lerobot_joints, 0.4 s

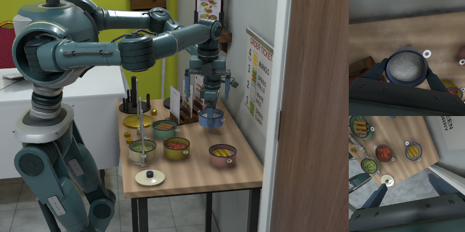R joints 99 28 -95 83 -81 90 -27, 519 -119 272, 0 1 -100, 99 -13 0, 110. L joints 86 24 -114 69 -84 65 -144, 549 159 73, 0 0 -100, -15 -99 0, 96. Torso joints 457. Base. Camera 463 -1502 812, -3 91 -41, 100 3 -1
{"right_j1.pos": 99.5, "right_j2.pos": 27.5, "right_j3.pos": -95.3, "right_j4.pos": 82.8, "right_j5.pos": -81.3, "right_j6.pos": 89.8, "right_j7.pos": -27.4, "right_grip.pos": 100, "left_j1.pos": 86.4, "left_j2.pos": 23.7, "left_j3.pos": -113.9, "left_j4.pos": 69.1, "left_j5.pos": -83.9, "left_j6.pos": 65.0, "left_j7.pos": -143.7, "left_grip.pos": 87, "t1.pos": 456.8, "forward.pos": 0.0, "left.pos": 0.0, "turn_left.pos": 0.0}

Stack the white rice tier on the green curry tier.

{"right_j1.pos": 99.5, "right_j2.pos": 27.6, "right_j3.pos": -95.3, "right_j4.pos": 82.9, "right_j5.pos": -81.4, "right_j6.pos": 89.8, "right_j7.pos": -27.4, "right_grip.pos": 100, "left_j1.pos": 95.1, "left_j2.pos": 25.9, "left_j3.pos": -112.1, "left_j4.pos": 87.3, "left_j5.pos": -84.3, "left_j6.pos": 70.6, "left_j7.pos": -138.8, "left_grip.pos": 78, "t1.pos": 456.9, "forward.pos": 0.0, "left.pos": 0.0, "turn_left.pos": 0.0}
